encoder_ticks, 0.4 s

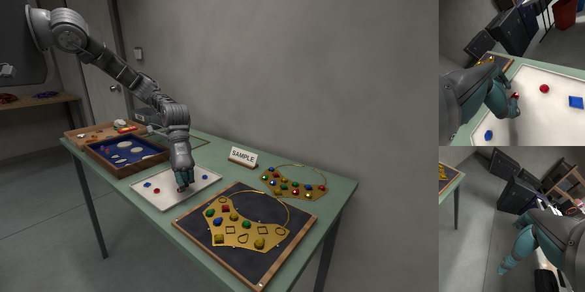R joints 23 -4 -57 120 -15 -115 49, 383 70 203, 0 0 -100, 100 0 0, 96, tips 15 -12 123, 21 106 124, 4 106 125, -13 107 122. L joints -34 41 22 113 53 -51 -11, 382 465 18, -1 0 -100, -99 14 0, 15, tips 17 -26 107, 17 -68 108, 6 -43 74, -10 -41 66. Torso joints 440. Base. Camera 948 322 394, -83 40 -39, 44 90 -2
2313,2004,1405,3416,1878,740,2607,96,15,-12,123,21,106,124,4,106,125,-13,107,122,1665,2513,2301,3330,2645,1462,1920,15,17,-26,107,17,-68,108,6,-43,74,-10,-41,66,440,0,0,2048

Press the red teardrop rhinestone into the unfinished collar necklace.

2313,2004,1405,3415,1878,741,2607,96,15,-12,123,21,106,124,4,106,125,-13,107,122,1671,2510,2282,3309,2640,1480,1907,7,17,-31,107,18,-61,108,6,-44,74,-10,-41,66,440,0,0,2048
